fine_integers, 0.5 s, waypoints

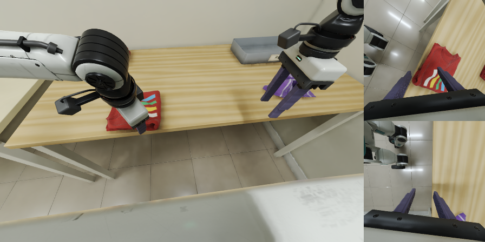R 376 -320 141, 0 0 -100, 99 -15 0, 60. L 406 125 98, 31 18 -93, 74 57 36, 88. Base. Head -7 54. Camera 142 -9 433, 58 -7 -81, -12 -99 0
37608,-32034,14144,-23791,-20501,23,5990,40636,12547,9751,12942,25970,4449,8768,0,0,0,-1202,9494

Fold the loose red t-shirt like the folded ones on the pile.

37600,-32055,14164,-23789,-20500,16,5990,45239,10941,10169,16478,21374,6119,7068,15,-7,-1,-1174,9481
